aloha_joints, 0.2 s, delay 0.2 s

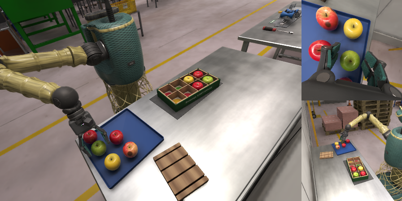R joints 147 69 33 115 90 59 36, 717 -446 68, 44 3 -90, 9 -100 1, 72. Torso joints 501. Camera 1171 -386 599, -67 33 -67, 55 82 -14
[2.564, 1.204, 0.576, 2.009, 1.566, 1.031, 0.624, 0.65, 0.501]

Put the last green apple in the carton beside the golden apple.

[2.563, 1.204, 0.576, 2.008, 1.566, 1.031, 0.623, 0.49, 0.501]
